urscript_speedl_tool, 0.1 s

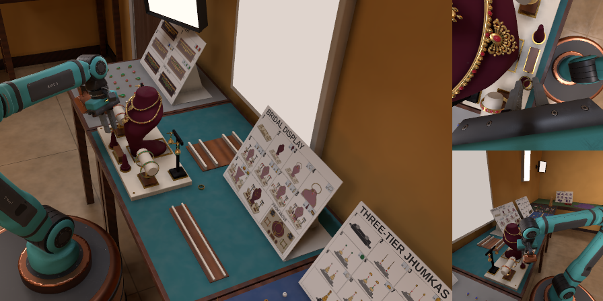R -347 1005 1428, 24 96 -16, -55 0 -83, 22. Camera 1125, 4 60 80, 100 -6 0

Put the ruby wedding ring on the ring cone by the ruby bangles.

speedl(in_tool([-0.019, -0.027, 0.025, 0.00, 0.00, 0.00]), a=5)
rq_move(255)
